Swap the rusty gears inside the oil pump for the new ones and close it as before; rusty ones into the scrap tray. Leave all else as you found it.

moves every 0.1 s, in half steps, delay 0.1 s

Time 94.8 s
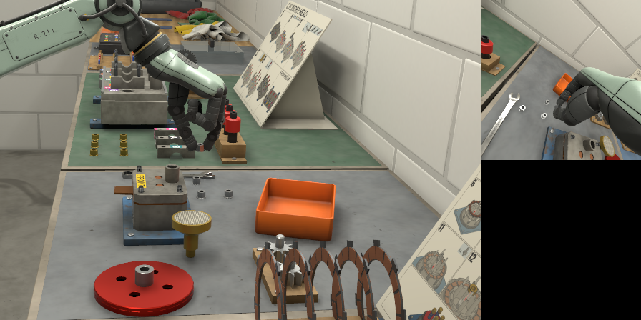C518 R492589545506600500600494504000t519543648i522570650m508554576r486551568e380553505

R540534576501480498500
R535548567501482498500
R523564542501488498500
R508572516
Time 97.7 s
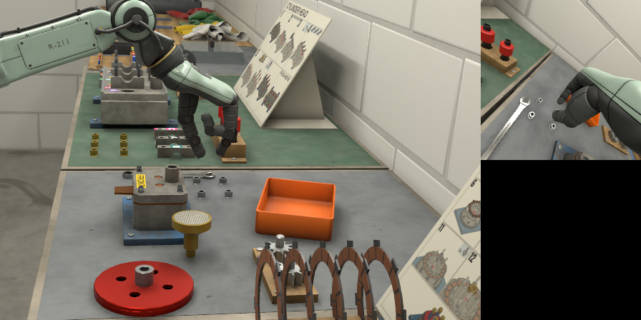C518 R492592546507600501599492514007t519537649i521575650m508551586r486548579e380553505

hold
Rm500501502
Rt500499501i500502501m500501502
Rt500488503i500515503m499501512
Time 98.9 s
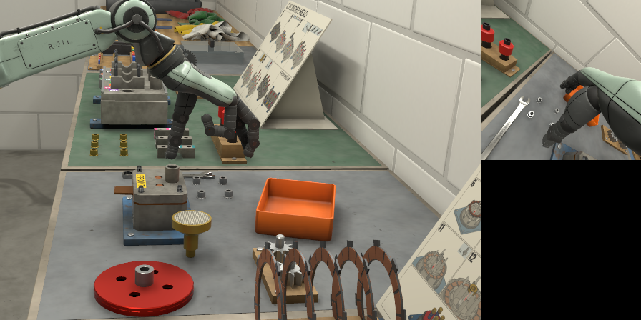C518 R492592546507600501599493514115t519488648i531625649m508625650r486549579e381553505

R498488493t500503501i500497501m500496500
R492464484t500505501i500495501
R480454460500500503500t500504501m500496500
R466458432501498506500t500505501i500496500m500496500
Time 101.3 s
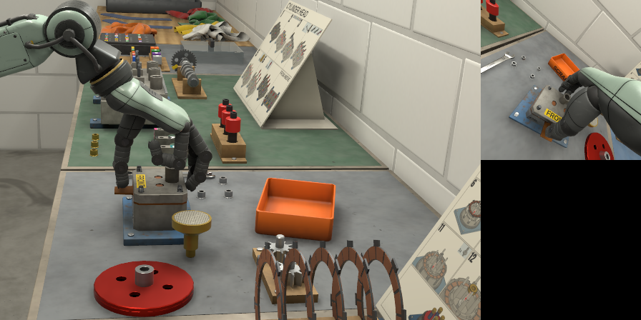C518 R473594509500600500599500515086t520504649i530610650m508606650r486549580e360556496

Rt500504500i500496500m501500500
Rt500505500i500496500m500501500
Rt500504500i500496500
R500500500t500504500i500496500
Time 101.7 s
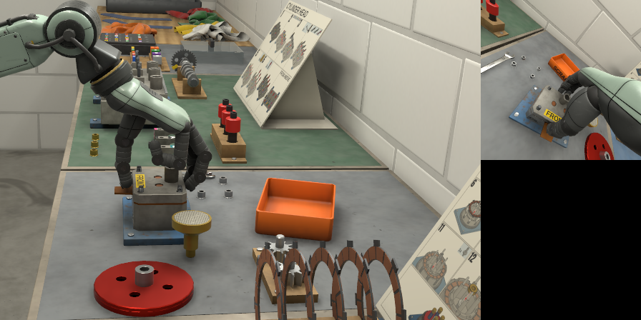C518 R473594509500600500599500515078t520508649i530605650m508606650r486549580e360556496

Rt500501500i500501500m500499500
Rt500511500i500496500m500494500r500500498
Rt501522499i500490500m500489499r500500496
Rt501529497i499486500m500486498
Rr500500496
R500492500t502529496i499485499m500485497r500500497
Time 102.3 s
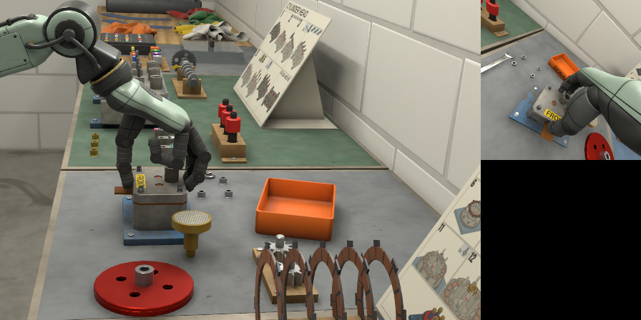C518 R473594509500600500599500515074t519511649i530604650m508604650r486549575e360556496

R500480500m500485498r500500497
R502466501r500501497
R500460500r500501497
R505454504
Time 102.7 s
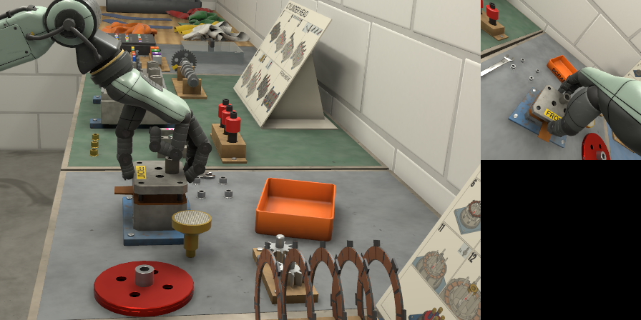C518 R473587509500600500599500515074t520511649i531604650m508604650r486550571e361556496

R512448511r500501497
R530460530
R555486557
R572508574r500501499
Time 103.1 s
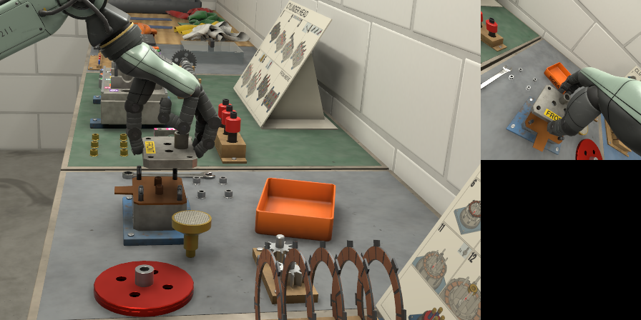C518 R480581516500600500599500515074t520511649i531604650m508604650r486551568e371555498

R575516580
R574516578
R574516578
R575516577
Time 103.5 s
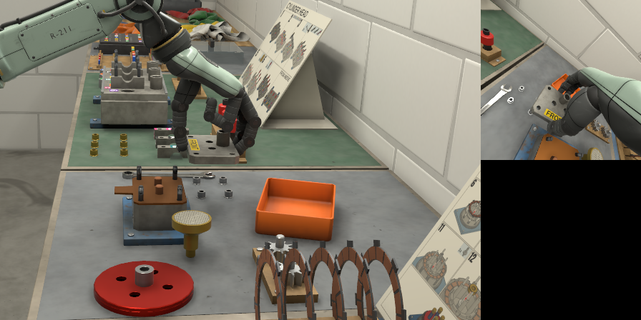C518 R496585533499600500599501515074t520511649i531604650m508604650r486551568e388551504

R575518577
R574518578
R574518578
R569524572
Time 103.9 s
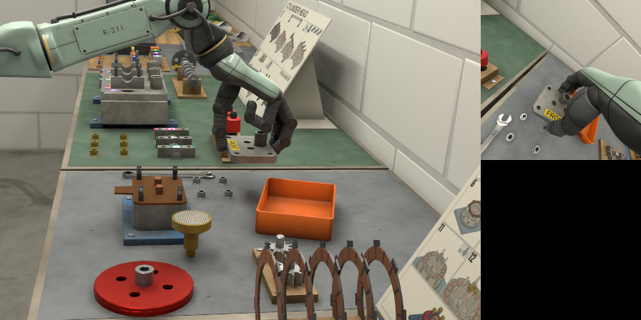C518 R515590552499600500599501515074t520511649i531604650m508604650r486551568e404544512

R559532562
R548542549
R528558529
R508566509
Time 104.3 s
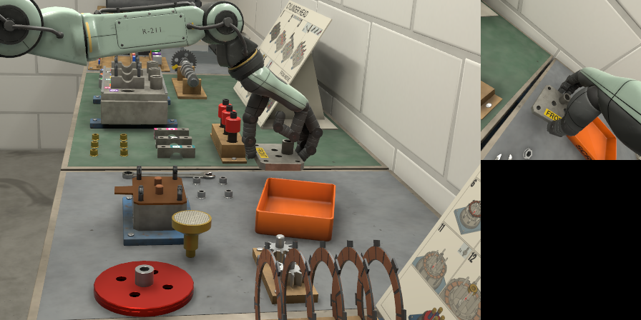C518 R523599561499600500599501515074t520511649i531604650m508604650r486551568e415536519

R500554497
R500532497
R500512497
hold
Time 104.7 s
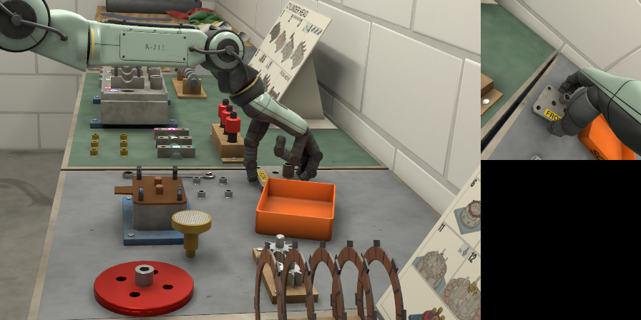C518 R523608561500600500599500515074t520511649i531604650m508604650r486551568e416535520

hold
Rt502528497m499486498
R498500499t501513499i499493500m500493499
Rt500500499i500501500m501500500
Rt500499500m500501500
Ri500501500m500501500
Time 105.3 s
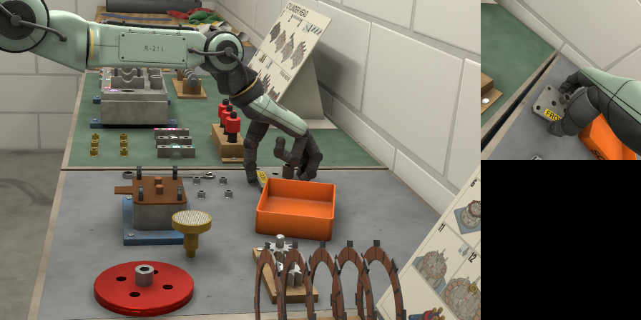C518 R523608561500600500599500515078t520508648i531605650m508605650r486551568e416536519

Rt500500501i500501500m500501500
Rt500499500i500502500m500502500
R500500500t500495500i500505500m500505500r500499501
Rt500491500i500508500m500508500r500498506
Rt500489500i500510500m500510500r500497508
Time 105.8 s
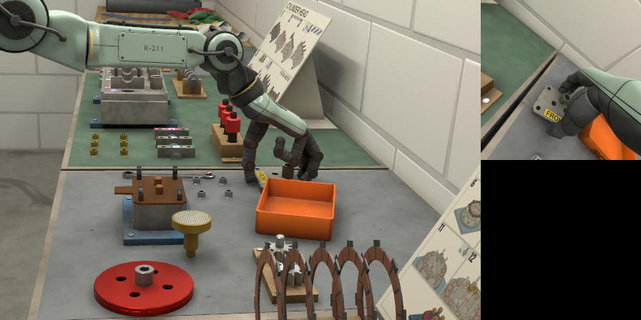C518 R523608561500600500599500515088t520503649i531610650m508610650r486550570e416535519

Rt500490500i500510500m500510500r500498508
Rt500490500i500510500m500511500r500499506
Rt500492499i500507499m500509500
Rm500505500
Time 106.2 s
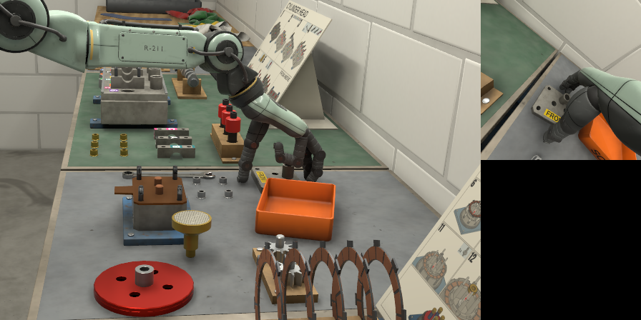C518 R523608561500600500599500515115t520490648i531624650m509624650r486548579e416535519

Ri500501500m500501500r500500501
hold
hold
hold
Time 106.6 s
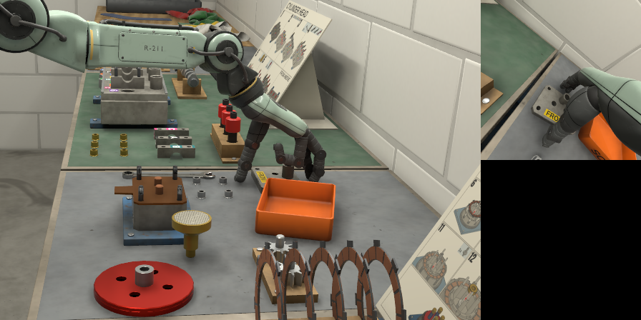C518 R523608561500600500599500515115t520488648i531625649m509625650r486548579e416535519

hold
R500484500
R500460500
R493438492
R482424481
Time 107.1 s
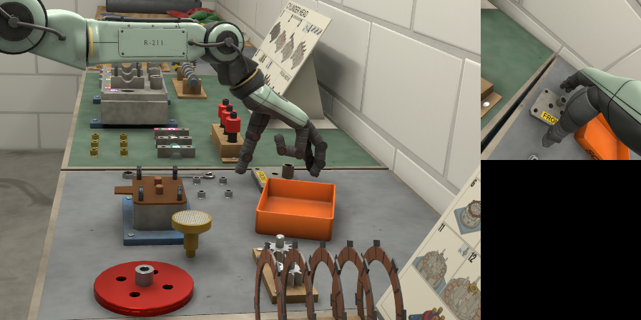C518 R523600560500600500599500515115t520488648i531625649m509625650r486548579e414537519

R464432465
R445456446500500500500
R432474434
R426480429
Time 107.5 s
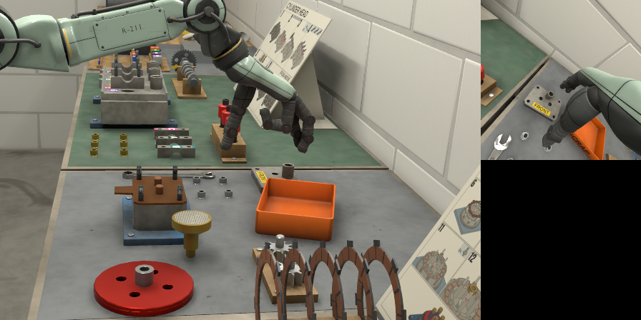C518 R512589550501600500599499515115t520488648i531625649m509625650r486548579e402545512

R424482425
R421486422500500500500
R421490422
R421494422
